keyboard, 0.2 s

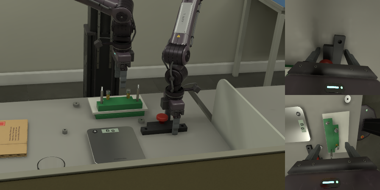R -32 770 1612, 0 100 0, -25 0 97, 81. L 167 903 1521, 0 100 0, 26 0 -97, 80. Base. Camera 917, 3 46 89, 100 -7 0

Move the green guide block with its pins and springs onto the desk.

R> a1 f11
